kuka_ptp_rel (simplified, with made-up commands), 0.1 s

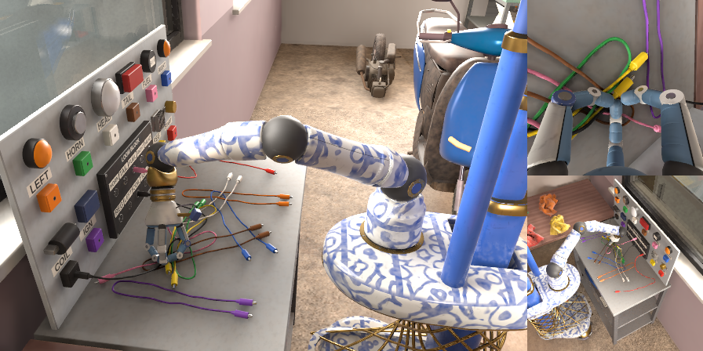R joints -32 60 -48 73 71 85 -70, 598 182 6, -12 51 -85, 74 62 26, 6, tips 0 -11 130, 14 9 131, -3 3 134. Torso joints 420. Base. Camera 264 972 742, 11 -85 -51, -99 -13 1

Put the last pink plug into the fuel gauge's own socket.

PTP_REL {A1 -0.02, A2 -0.50, A3 -0.10, A4 -0.10, A5 -0.34, A6 0.32, A7 0.35}
GRIP(0.0)
SET_thumb({thumb_x 0.0, thumb_y 4.0, thumb_z -3.0})
SET_index({index_x -5.9, index_y -3.4, index_z -3.8})
SET_middle({middle_x 5.2, middle_y -3.0, middle_z -5.6})
